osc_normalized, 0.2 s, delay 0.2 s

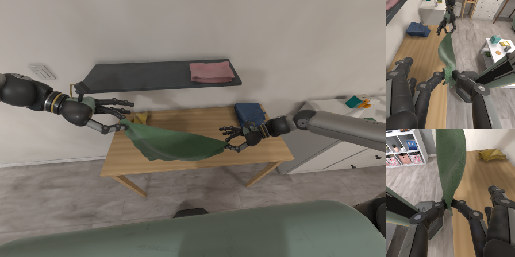R 424 -202 240, 2 85 -52, 100 -2 -1, 0, tips 0 -11 145, 23 78 145, 0 3 147, -23 77 145. L 426 197 436, -5 -81 -59, -100 5 1, 0, tips 0 10 146, 23 -78 145, 0 -7 148, -23 -78 145. Base. Head -6 52. Camera 129 -8 764, 61 -6 -79, -10 -99 0

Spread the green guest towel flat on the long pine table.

[-0.044, -0.037, 0.071, -0.085, 0.008, -0.007, 1.00, 0.000, 0.000, 0.000, 0.000, 0.000, 0.000, 0.000, 0.000, 0.000, 0.000, 0.000, 0.000, -0.047, 0.041, -0.148, 0.057, -0.004, -0.001, 0.99, 0.000, 0.000, 0.000, 0.000, 0.000, 0.000, 0.000, 0.000, 0.000, 0.000, 0.000, 0.000, 0.000, 0.000, 0.000, 0.000, 0.000]
